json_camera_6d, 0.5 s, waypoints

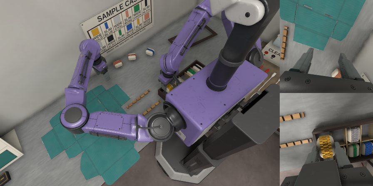R 153 -43 861, 11 43 89, 76 -62 21, 43. L -210 -100 890, 9 50 86, -76 -52 39, 66. Base. Camera 846, -10 -50 -86
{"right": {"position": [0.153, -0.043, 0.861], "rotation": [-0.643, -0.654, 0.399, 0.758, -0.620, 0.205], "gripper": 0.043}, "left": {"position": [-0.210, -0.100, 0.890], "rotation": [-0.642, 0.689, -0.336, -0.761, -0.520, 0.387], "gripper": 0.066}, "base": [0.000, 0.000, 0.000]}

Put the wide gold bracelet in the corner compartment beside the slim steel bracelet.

{"right": {"position": [0.153, -0.035, 0.865], "rotation": [-0.642, -0.652, 0.402, 0.759, -0.615, 0.214], "gripper": 0.030}, "left": {"position": [-0.209, -0.101, 0.890], "rotation": [-0.642, 0.689, -0.336, -0.761, -0.521, 0.387], "gripper": 0.066}, "base": [0.000, 0.000, 0.000]}
